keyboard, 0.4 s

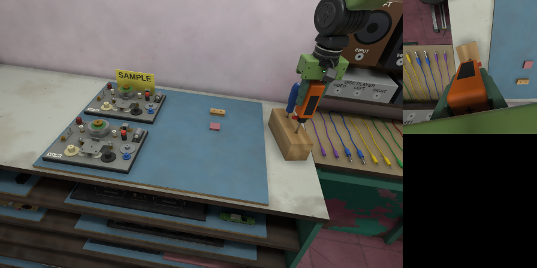R 334 381 646, 0 100 0, -100 0 -9, 41. Base. Camera 556, 5 62 78, 100 -8 0

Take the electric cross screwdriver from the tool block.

> a30 r71 s3 x10
